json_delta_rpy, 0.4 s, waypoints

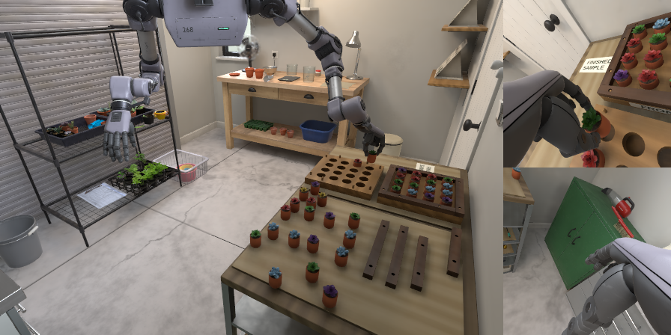R 259 -290 214, 0 0 -100, 100 0 0, 96, tips 15 -12 123, 26 105 124, 5 106 125, -16 106 122, -40 102 103. L 149 632 110, 0 0 -100, 25 -97 0, 16, tips 14 -25 124, 22 -68 125, 5 -45 63, -12 -43 56, -28 -40 51. Base. Camera 1202 89 622, -88 4 -46, 6 100 -2

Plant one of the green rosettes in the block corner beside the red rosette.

{"right": {"position": {"x": 0.1, "y": -0.6, "z": 0.5}, "rotation": {"roll": 0.2, "pitch": -0.1, "yaw": 0.0}}, "left": {"position": {"x": -9.3, "y": 4.0, "z": -0.2}, "rotation": {"roll": -0.3, "pitch": 0.4, "yaw": 0.4}, "grip": 0.01, "thumb": {"thumb_x": 1.4, "thumb_y": -9.1, "thumb_z": -2.0}, "index": {"index_x": -0.9, "index_y": 9.4, "index_z": -2.3}, "middle": {"middle_x": 0.0, "middle_y": 1.0, "middle_z": 1.2}, "ring": {"ring_x": 0.2, "ring_y": -0.1, "ring_z": 0.0}, "little": {"little_x": 0.2, "little_y": -0.1, "little_z": -0.1}}, "base": {"forward": -0.1, "left": 0.2, "turn_left": 0.0}}
